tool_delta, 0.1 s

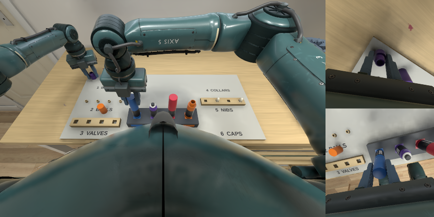R -102 337 247, -1 100 0, 100 1 -1, 28. L -363 450 494, 1 100 1, 94 -1 35, 28. Base. Head 0 57. Camera 480, 0 84 54, 100 0 0

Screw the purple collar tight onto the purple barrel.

R500500504500500500472 L501500500500500500472 B500500500 E500500
